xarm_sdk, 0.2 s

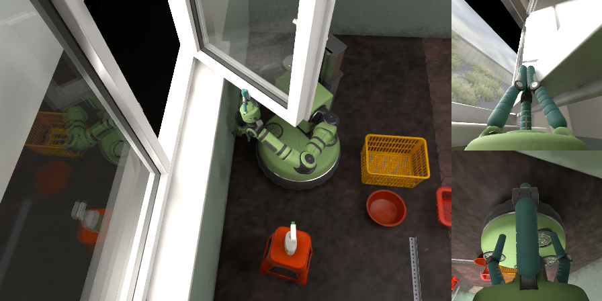R 308 -213 364, 0 0 -100, 0 -100 0, 102. L 437 16 1207, 0 -27 96, -78 60 17, 2. Camera 955 741 2463, -21 -40 -89, -79 61 -9
right.set_servo_cartesian([308.4, -213.5, 364.3, -180.0, 0.1, 0.0])
right.set_gripper_position(849)
left.set_servo_cartesian([436.6, 16.1, 1207.3, 10.2, -12.2, 50.1])
left.set_gripper_position(16)

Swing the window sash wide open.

right.set_servo_cartesian([308.4, -213.5, 364.3, -180.0, 0.0, 0.0])
right.set_gripper_position(850)
left.set_servo_cartesian([391.9, 10.5, 1205.3, 5.3, -16.7, 50.3])
left.set_gripper_position(0)
